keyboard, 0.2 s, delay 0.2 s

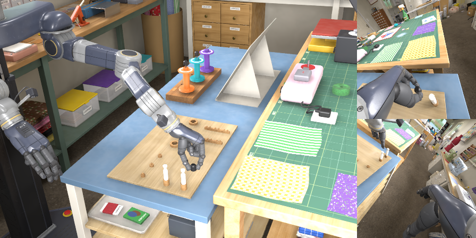R -403 636 917, 0 100 0, 85 0 -53, 96, tips 15 -12 123, 21 106 124, 4 106 125, -13 107 122, -28 104 102. L 9 738 1038, 2 96 -28, -100 0 -9, 5, tips 15 -32 124, 16 -60 125, 7 -44 64, -10 -41 57, -21 -40 52. Base. Camera 808, -2 48 88, 100 5 0

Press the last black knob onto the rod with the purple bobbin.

L> d1 r4 w11 x5
